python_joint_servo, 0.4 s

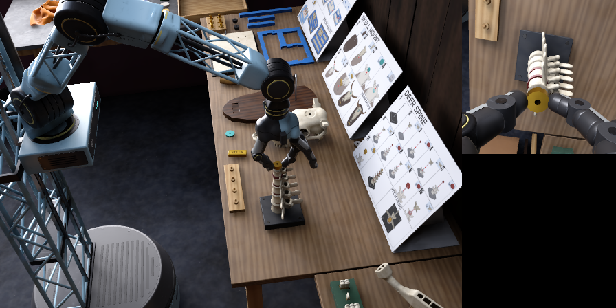R joints 47 39 35 91 155 -58 170, 719 -282 1069, 0 0 -100, 100 9 0, 20, tips 0 -24 176, 30 94 177, 0 19 178, -30 94 176. Torso joints 554. Base. Camera 535 -1292 2041, 4 74 -67, 99 -12 -8
arm.servo_j([0.821, 0.682, 0.611, 1.594, 2.705, -1.008, 2.975])
arm.gripper.move(0.020)
arm.move_thumb(0.000, -0.024, 0.176)
arm.move_index(0.030, 0.094, 0.177)
arm.move_middle(0.000, 0.019, 0.178)
arm.move_ring(-0.030, 0.094, 0.176)
torso.move(0.554)
base.move(0.000, 0.000, 0.000)

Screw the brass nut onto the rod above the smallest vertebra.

arm.servo_j([0.863, 0.701, 0.679, 1.595, 2.645, -1.026, 2.694])
arm.gripper.move(0.022)
arm.move_thumb(0.000, -0.026, 0.176)
arm.move_middle(0.000, 0.021, 0.178)
